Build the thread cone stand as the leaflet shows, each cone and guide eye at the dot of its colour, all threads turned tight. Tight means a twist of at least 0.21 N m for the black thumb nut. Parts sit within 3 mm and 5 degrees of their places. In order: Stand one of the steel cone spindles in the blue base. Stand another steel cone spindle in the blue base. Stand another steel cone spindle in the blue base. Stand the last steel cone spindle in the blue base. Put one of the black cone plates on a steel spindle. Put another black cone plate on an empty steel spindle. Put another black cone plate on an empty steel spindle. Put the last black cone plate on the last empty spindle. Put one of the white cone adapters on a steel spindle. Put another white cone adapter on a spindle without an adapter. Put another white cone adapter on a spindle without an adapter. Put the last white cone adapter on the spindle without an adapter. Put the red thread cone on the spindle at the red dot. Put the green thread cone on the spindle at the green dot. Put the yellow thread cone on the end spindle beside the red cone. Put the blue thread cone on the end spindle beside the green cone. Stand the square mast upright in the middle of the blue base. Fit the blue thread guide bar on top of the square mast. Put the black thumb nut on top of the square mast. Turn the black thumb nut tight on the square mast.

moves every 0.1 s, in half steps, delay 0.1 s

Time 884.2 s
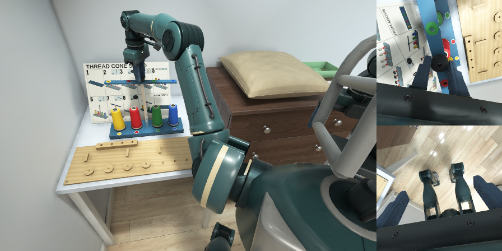C542 R615587353500600500587500450110e672545305 L458592430501600499467499405028e502533370

L500500500500396500500
L500502500500384500500
L500502502500378500500
L500500500500376500500
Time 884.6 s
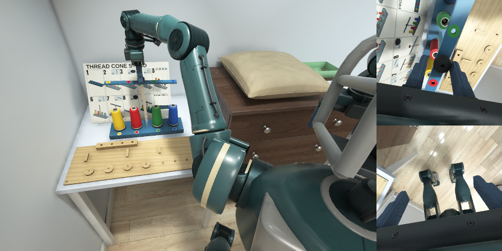C542 R615587352500600500587500450110e672545305 L457592430501600499534499406039e506535374

L500500500500376502500e519510515
L500500500500376502500
L500500500500376500500
L500502500500376500500
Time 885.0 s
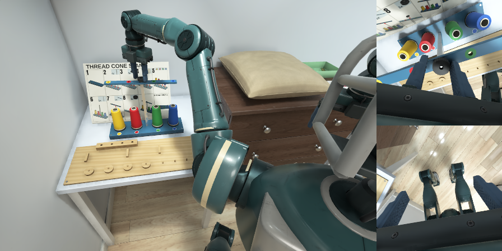C542 R615587352500600500587500450110e672545305 L457591430500600500595500467039e510538377

L500502500500376500500
L500500500500376500500
L500500500500376500500
L502500500500376500500
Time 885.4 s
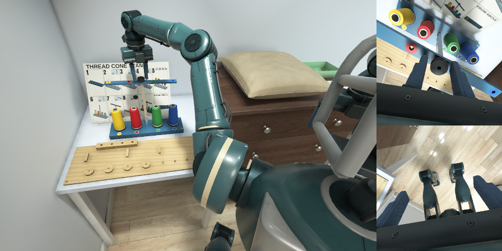C542 R615587352500600500587500450110e672545305 L457591430500600500578500563039e514543382

L502500500500376500500e507514512
L500500500498376500500
L498500500498376500500
L500502500500376500500
